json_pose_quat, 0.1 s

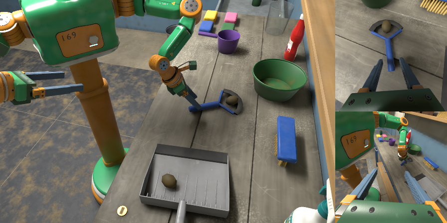R 315 -73 300, -29 84 -45, 94 35 5, 80. L 330 322 53, 18 53 -83, 95 -30 2, 48. Camera 878 -62 691, -62 30 -72, 47 88 -4
{"right": {"position": [0.315, -0.073, 0.300], "rotation": [0.419, -0.475, -0.707, -0.316], "gripper": 0.080}, "left": {"position": [0.330, 0.322, 0.053], "rotation": [0.169, -0.768, -0.568, -0.243], "gripper": 0.048}}

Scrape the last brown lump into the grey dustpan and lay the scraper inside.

{"left": {"position": [0.330, 0.330, 0.044], "rotation": [0.183, -0.757, -0.578, -0.244]}}
